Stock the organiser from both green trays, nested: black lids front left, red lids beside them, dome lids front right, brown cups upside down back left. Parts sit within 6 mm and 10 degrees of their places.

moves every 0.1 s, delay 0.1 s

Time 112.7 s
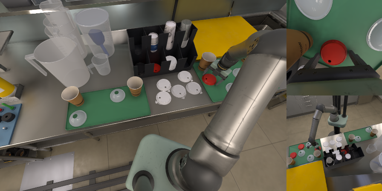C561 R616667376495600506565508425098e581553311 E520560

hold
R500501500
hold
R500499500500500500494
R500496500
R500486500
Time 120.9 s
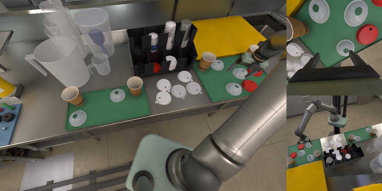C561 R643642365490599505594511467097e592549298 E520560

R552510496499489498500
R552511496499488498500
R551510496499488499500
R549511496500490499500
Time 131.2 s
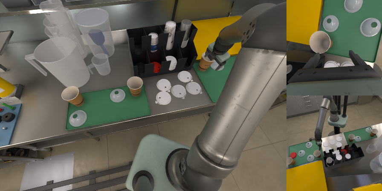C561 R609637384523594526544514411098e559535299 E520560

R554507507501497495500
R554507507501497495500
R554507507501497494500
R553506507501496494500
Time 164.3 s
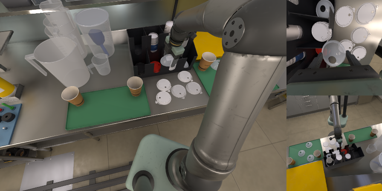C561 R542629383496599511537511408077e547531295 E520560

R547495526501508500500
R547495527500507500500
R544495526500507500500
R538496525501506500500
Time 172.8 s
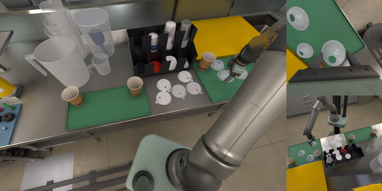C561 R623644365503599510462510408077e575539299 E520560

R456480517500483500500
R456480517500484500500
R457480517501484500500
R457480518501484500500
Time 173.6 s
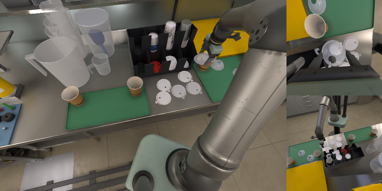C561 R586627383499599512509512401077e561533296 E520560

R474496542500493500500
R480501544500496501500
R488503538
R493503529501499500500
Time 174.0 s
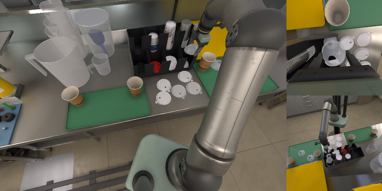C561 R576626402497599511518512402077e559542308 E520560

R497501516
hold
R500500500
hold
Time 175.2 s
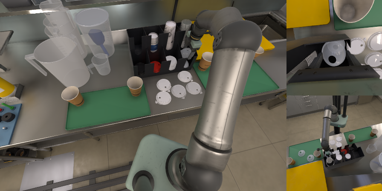C561 R574643409497599512519512403077e560553318 E520560

R500529500
R500523500
R500519499
R500511500
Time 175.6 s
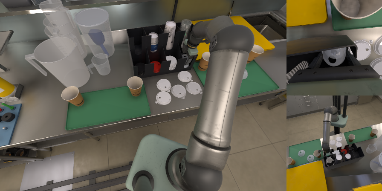C561 R574656409497599512519512403077e561557322 E520560

hold
hold
hold
R500500500500500500515
hold
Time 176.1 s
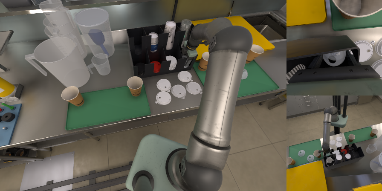C561 R574657409497599512519512403077e561558323 E520560

hold
hold
R501492498
R501478495
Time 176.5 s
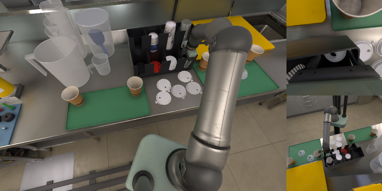C561 R574657409497599512519512403092e561558323 E520560

R502464492
R502455490
R503452487
R504453483499501500500
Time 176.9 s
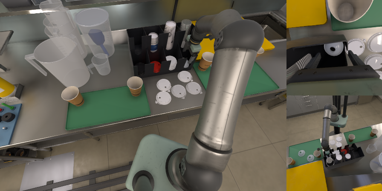C561 R575643406497599512519513403092e560551317 E520560

R508460475499502500500
R515470466499503500500
R527482470499504500500
R540495484499505500500
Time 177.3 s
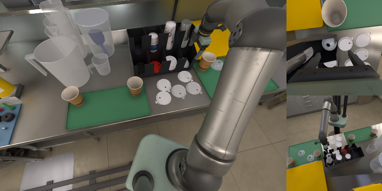C561 R579626395498599512516512402092e560539305 E520560

R547505500499505500500
R548511510499504500500
R547514516499504500500
R547515518499504500500
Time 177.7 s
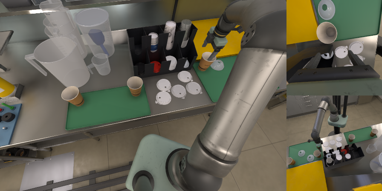C561 R597626393499599511510511401092e567542306 E520560

R546515518500503500500
R546515518500504499500
R546516517499504499500
R545518517500503500500
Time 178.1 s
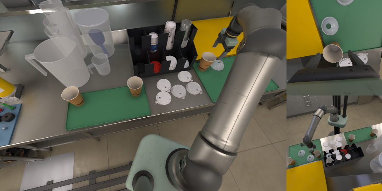C561 R618633400499600510504510401092e578557316 E520560

R541525515500503500500
R533535512500503500500
R522538510
R512533505500501499500
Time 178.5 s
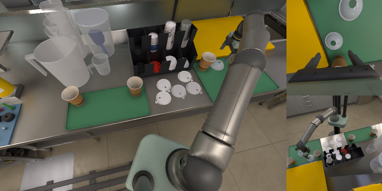C561 R636644406499600508499508400092e589581324 E520560

R504522502
R500510501
R500502501501500500500
hold
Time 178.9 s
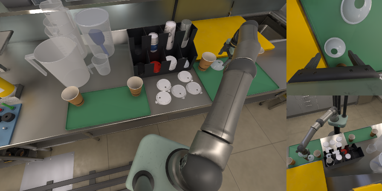C561 R639654408500600508498508400092e592590326 E520560

hold
R500509499500500500508
R500518498
R500522499
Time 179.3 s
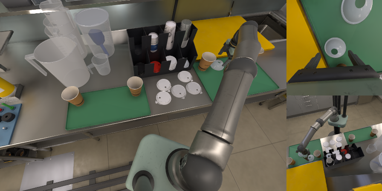C561 R639656408500600509498509400093e592590326 E520560

R500521500
R500519500
R500516500
R500509500
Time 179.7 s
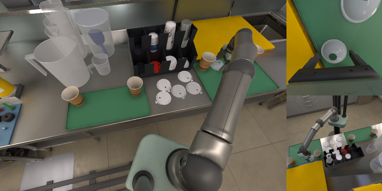C561 R639665407500600509498509400100e592592326 E520560

hold
hold
hold
R500500500500500500475
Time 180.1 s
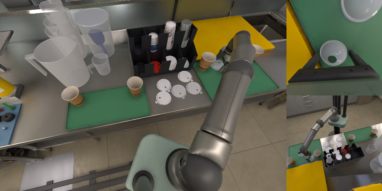C561 R639667407500600509498509400100e592593326 E520560

hold
hold
hold
hold
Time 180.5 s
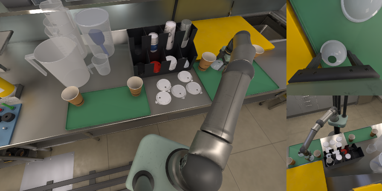C561 R639667407500600509498509400083e592593326 E520560

hold
R500497500
R500485500
R500470500500500500495
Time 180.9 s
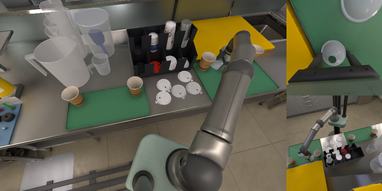C561 R639667407500600509498509400078e592593326 E520560

R500458500
R499452500
R497448499
R494449498
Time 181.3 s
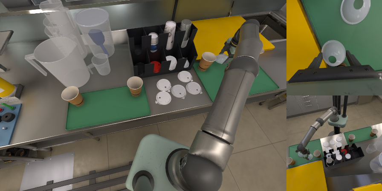C561 R639650407500600509498509400077e591587325 E520560

R485454496500498500500
R475462493500497500500
R464469489500497500500
R457479487500496500508
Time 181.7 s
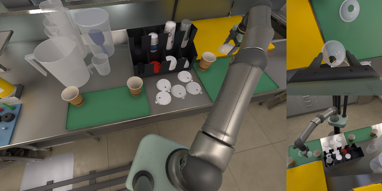C561 R632629406500600509501509400076e587574322 E520560

R452486486501495501500e475450476
R451489485501495501500
R451491485500495500500
R450491486500495500500
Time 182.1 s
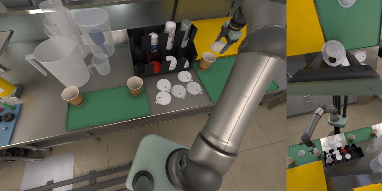C561 R612622400499599511507511401077e575551312 E520560

R451491486500495500500
R452492487501495500500
R455497495501496501500
R461502504500497501500
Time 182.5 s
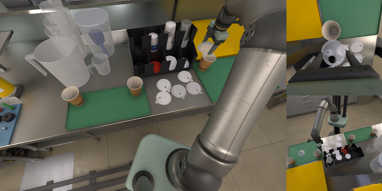C561 R590619394499599512515512402077e564539304 E520560

R471510517500497500500
R478516527
R486518530
R492515525
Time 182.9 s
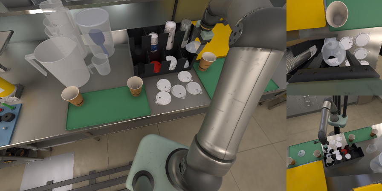C561 R576622401498599512519512403077e559542308 E520560

R498508514
hold
hold
hold
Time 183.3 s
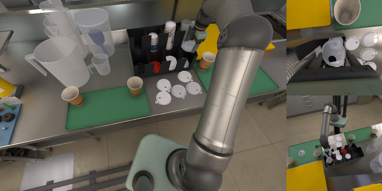C561 R575626408498599512519512403077e559548314 E520560

R499508504
R498517506
R499527505
R500533501
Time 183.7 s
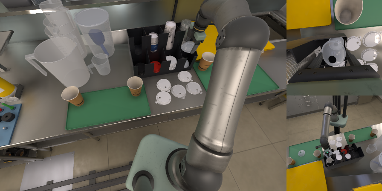C561 R574630409498599512519512403077e559549316 E520560

R500537500
R500538500
R500534500
R500529500
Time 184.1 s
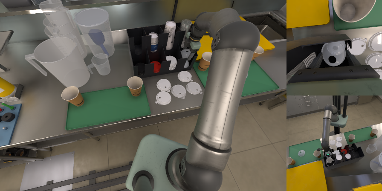C561 R574646409498599512519512403077e560554320 E520560

R500523500
R500519499
R500510499
R500503500
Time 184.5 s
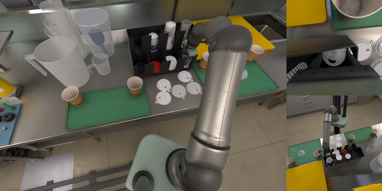C561 R574657409498599512519512403077e560558322 E520560

hold
hold
R500500500500500500515
hold
hold
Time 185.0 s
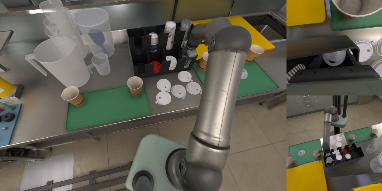C561 R574657409498599512519512403085e560558323 E520560

hold
R500491498
R501476495
R502462492
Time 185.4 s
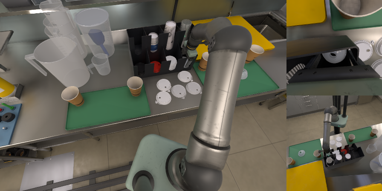C561 R574656409498599512519512403092e560557322 E520560

R503453490
R503450485
R504452478
R510460471499501499500
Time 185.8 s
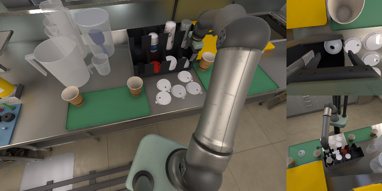C561 R575637404498599513519513403092e559547314 E520560

R520472464
R532484465499501499500e511481472
R543494475499502498500
R551503488499502498500
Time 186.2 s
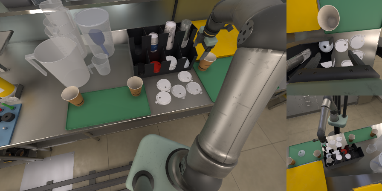C561 R584623390500599512518512402092e561536300 E520560

R554508496
R555510500500502499500
R554511502500502498500
R553510502500501498500
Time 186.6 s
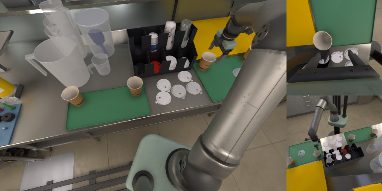C561 R607626386502599511515511402092e570539301 E520560

R554510501500501498500
R554511501500502498500
R554511502500502498500
R554510502
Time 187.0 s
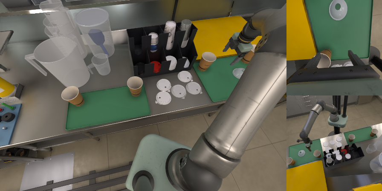C561 R630630387505599511513510401092e581549306 E520560

R554510501500501498500
R554512501500502498500
R553513502500502498500
R549520501
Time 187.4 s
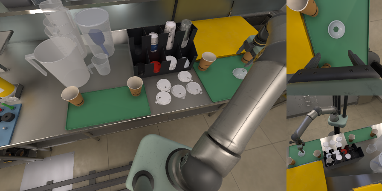C561 R654635387507599510511509401092e594564311 E520560

R541531501500501498500
R529537501
R516535501
R506524501
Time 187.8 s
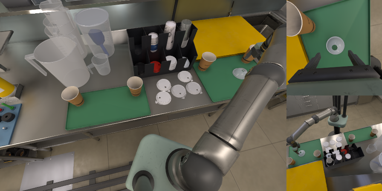C561 R672647387509599509510509401092e605587315 E520560

R501511501
hold
R500499500
hold
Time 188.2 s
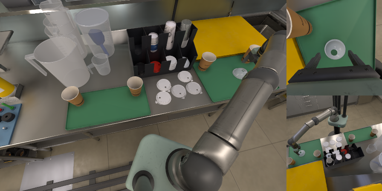C561 R674654387509599510510509401092e607591315 E520560

R500505500500500500508
R500514500
R500521500
R500522500
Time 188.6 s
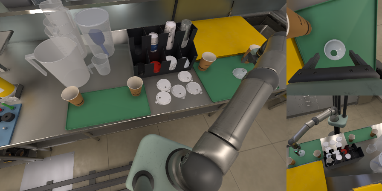C561 R674657387509599510510509401100e607592315 E520560

R500520500
R500517500
R500512500
R500505500
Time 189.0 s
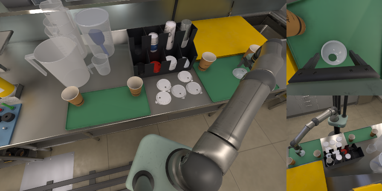C561 R674665387509599510510509401100e607595316 E520560

hold
hold
R500500500500500500475
hold
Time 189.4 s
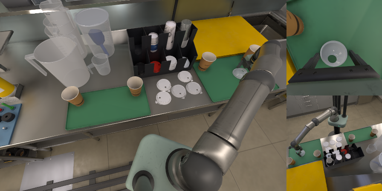C561 R674667387509599510510509401100e607595316 E520560

hold
hold
hold
hold
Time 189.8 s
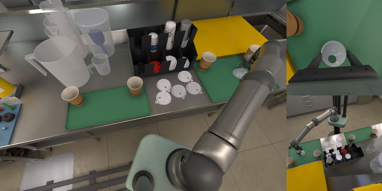C561 R674667387509599510510509401081e607595316 E520560

R500491500
R499476500
R494463500
R487456501500500501495
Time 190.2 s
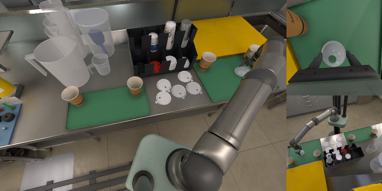C561 R673660387510599510510509401078e607593315 E520560

R476456501
R464463501500499501500
R455471501500498501500
R450478501500498502500
